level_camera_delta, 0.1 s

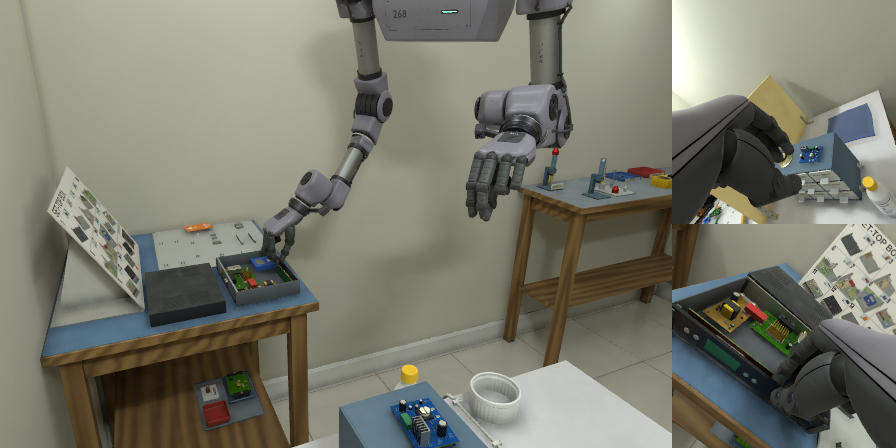R -152 533 1186, -7 100 -4, -87 -8 -49, 0, tips 15 39 124, 21 54 125, 5 53 125, -12 43 56, -28 40 51. L 230 233 705, -19 93 -32, 58 37 73, 23, tips 15 -28 124, 22 -66 126, 5 -66 125, -11 -40 66, -27 -38 60. Base. Camera 566, 0 34 94, 100 -1 0

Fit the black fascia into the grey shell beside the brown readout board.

R500501500500500500501t499500500i500500500m500500500r500500500l500500500 L487545525505495512513t500506500i501494500m500494500r500500500l500500500 B500500500
